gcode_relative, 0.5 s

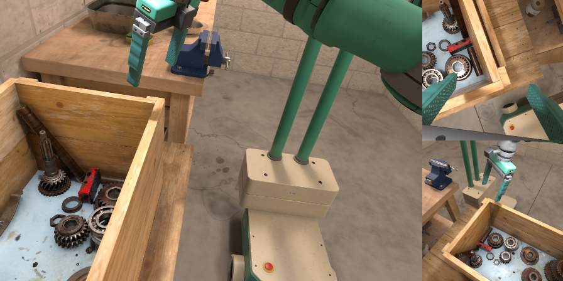R 162 -585 406, -21 -22 -95, -88 47 8, 111. Camera 755 -472 673, -81 5 -59, -5 99 14

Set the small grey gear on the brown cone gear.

G91 G1 X85.1 Y-65.8 Z-43.5 A2.2 B-2.9 C2.5 S103.0
